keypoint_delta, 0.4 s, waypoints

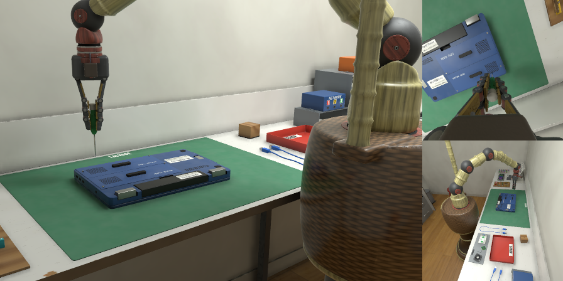R -313 281 1164, 0 100 0, -96 0 -28, 13. Base. Camera 448, 1 27 96, 100 -2 0

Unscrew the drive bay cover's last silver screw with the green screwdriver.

R522497520487499480517500521 B500500500
